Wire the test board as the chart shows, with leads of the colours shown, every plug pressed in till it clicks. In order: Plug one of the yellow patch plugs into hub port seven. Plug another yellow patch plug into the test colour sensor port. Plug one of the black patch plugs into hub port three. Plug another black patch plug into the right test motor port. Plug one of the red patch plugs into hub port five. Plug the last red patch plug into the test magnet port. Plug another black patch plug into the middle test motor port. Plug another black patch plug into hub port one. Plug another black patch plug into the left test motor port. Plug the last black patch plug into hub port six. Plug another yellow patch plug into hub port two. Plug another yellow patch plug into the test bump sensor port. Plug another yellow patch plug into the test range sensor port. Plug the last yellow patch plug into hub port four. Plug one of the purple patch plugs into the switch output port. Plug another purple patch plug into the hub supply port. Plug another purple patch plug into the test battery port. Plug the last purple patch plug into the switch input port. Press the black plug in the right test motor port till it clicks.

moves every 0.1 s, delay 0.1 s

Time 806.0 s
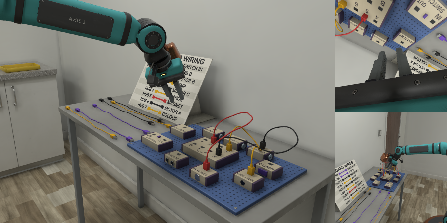C518 R506563484536588531407533514022

R484498561480484502500
R484498560480484502500
R483498561479484502500
R483499560479484502500
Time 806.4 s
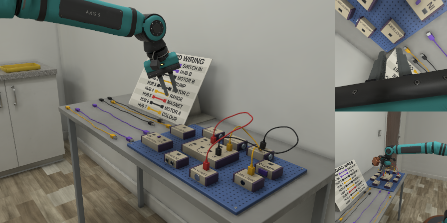C518 R502563503530594516406532490022

R483499561480485502500
R484502560480485502500
R484507559480485502500
R485515556479484502500
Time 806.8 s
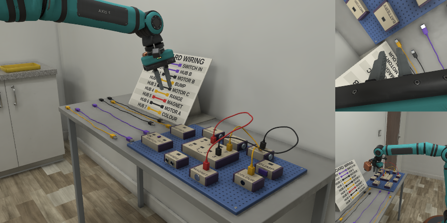C518 R497563522526596499409525468022

R486525552479484502500
R487535546479484502500
R489545539480485502500
R491554531481486502500
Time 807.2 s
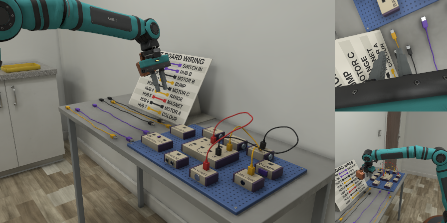C518 R493571538526595482415513448022

R493560525484488502500
R494559520488491502500
R495551515
R496536510
